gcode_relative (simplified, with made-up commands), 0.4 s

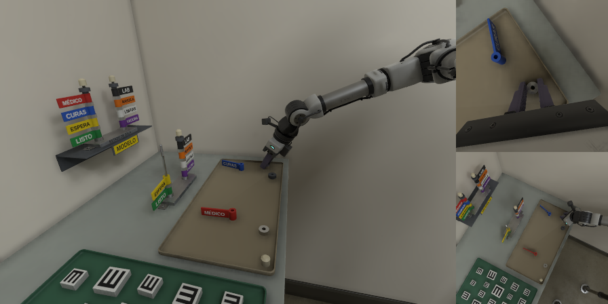R 754 -94 22, 45 13 -88, 27 -96 0, 22. Camera 256 467 381, 73 -57 -38, -63 -78 -5

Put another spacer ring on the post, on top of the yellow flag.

G91 G1 X6.4 Y28.7 Z58.7 A0.0 B-0.1 C-2.5 S0.0
